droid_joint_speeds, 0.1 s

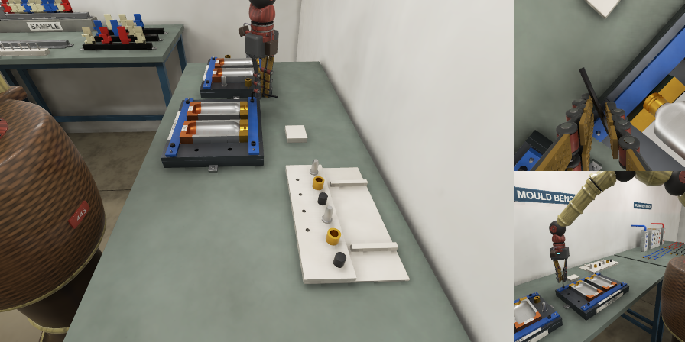R joints -42 44 18 70 2 47 81, 568 489 88, 0 2 -100, -65 -76 -1, 15. Torso joints 322. Camera 629 -333 481, -7 74 -67, 100 9 -1

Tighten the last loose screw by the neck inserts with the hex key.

[-0.04, 0.13, -0.06, -0.17, -0.05, 0.12, -0.97, 1.00, 0.000]
